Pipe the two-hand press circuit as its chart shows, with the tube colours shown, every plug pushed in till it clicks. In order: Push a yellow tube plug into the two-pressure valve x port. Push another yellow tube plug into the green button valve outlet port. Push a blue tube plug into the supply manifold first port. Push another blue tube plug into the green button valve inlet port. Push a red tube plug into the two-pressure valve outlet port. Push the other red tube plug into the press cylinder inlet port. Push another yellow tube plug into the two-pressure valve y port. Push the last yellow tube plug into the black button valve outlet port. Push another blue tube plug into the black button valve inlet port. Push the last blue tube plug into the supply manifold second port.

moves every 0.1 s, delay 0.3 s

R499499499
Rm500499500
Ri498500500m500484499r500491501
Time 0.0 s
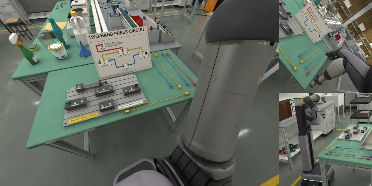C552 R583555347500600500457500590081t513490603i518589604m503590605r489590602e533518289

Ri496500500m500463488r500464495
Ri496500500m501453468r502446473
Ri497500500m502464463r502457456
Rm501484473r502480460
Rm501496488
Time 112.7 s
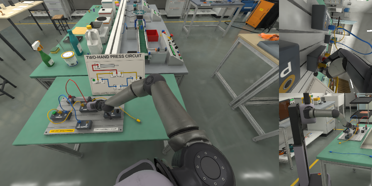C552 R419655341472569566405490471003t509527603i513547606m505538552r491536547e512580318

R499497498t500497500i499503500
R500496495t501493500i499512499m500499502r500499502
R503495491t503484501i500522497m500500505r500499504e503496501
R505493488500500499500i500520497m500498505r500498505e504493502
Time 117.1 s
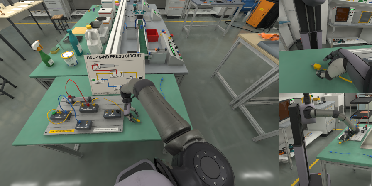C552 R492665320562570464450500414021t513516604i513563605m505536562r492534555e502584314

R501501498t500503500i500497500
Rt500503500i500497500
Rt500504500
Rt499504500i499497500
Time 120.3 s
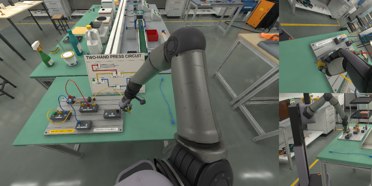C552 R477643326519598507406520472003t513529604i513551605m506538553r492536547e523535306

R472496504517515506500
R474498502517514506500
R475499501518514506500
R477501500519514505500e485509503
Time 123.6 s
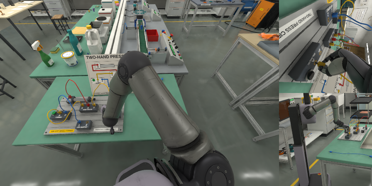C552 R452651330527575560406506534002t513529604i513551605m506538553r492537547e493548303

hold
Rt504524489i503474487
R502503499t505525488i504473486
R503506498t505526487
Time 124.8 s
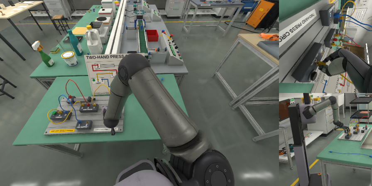C552 R452654330526575561406505534001t514531604i513551605m506538553r492537547e493551305

hold
hold
Rt504525487
hold
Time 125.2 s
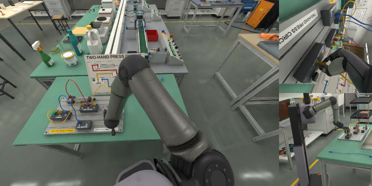C552 R452655330526575561406504534000t513532603i513552605m506538553r492537547e493552305

hold
R502503500t502514494i503483494
R500500501t500501500i500498500
R499498501t501498500i500501500
R498497501t501497500i500502500
R498493501t500496500i500502500
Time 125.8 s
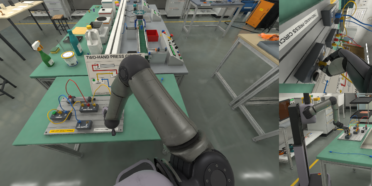C552 R453655330526575561406505534001t511532603i513554605m506538553r492537547e493551305

R498490498t500491501i500506500m500500502r500499502
R497488494t500481501i500513500m500500505r500498505
R496488489t500484501i500510500r500498505
R497487486498500500500t500490500m500500505r500498505
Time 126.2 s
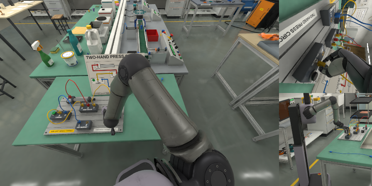C552 R452653330527575560406506534008t512527603i513557606m506538553r492536547e493550304

R500488484495499501500m500500504r500499504
R507490484489497502500m500499504
R515493484484496504500t501500500
R524496487480496505500m500499502
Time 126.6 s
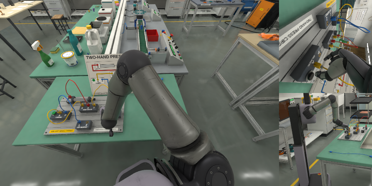C552 R451649326526577559406506534028t512512604i513567606m506537559r492534554e494545302

R531498489478496505500e555492519
R537501492478496504500e561497519
R541503494478495504500e565500516
R546505497478495503500e567503512
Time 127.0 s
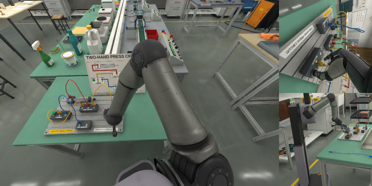C552 R458648320520589542404508528027t513512604i513567606m506536562r492534555e507541306

R551507498478496503500
R556508501478496503500
R561509502477496504500
R563508504478496504500
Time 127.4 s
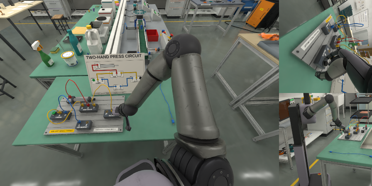C552 R473650318514597519403510520027t513512604i513567606m506536562r492534555e530542311

R565508505478496504500
R566508507478496504500
R566508509478496504500
R566508510478496504500e522516497
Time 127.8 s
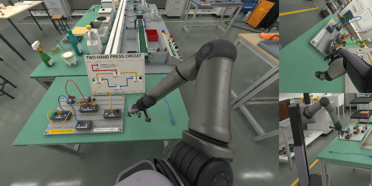C552 R494653319508599493401509513027t513512604i513567606m506536562r492534555e552545309

R565508511478496503500e514519501
R563507511478496503500e509524505
R560505512478496503500
R557505511478496503500
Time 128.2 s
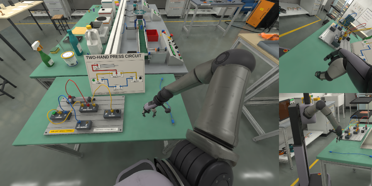C552 R517656321504595468400506506027t513512604i513567606m506536562r492534555e561550307

R553505511478496503500
R547505509479497502500
R540505507481497502500
R530506503485498501500
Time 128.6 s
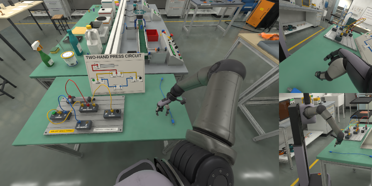C552 R537657325502583444400502500027t513512604i513567606m506536562r492534555e563562310

R520507500490499501500
R511506498
hold
hold
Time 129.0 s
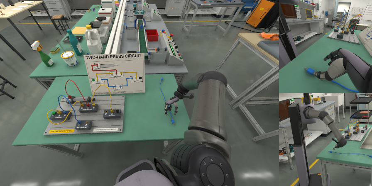C552 R549659326502571429400500497027t513512604i513567606m506536562r492534555e561575312

hold
hold
R500505492t500505500i500495500
R502512484500500499500
R502516480t500505500i500494500
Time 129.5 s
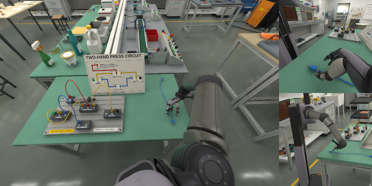C552 R551660326501570428400500498027t513512604i513567606m506536562r492534555e561577313

R502517481t500504500i500494500
R500512487t500504500i500494500
R500507492i500494500
Rt499504500i500494500
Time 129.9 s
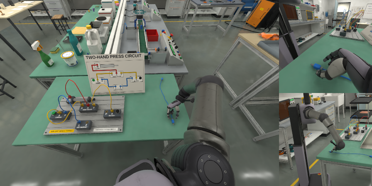C552 R551665320502569428400500498019t513517604i513560606m506536562r492534555e562578312

R500501498t500504500i501494500
Rt500504500i501493500
Rt500504500i501493500
Rt500504500i501493500
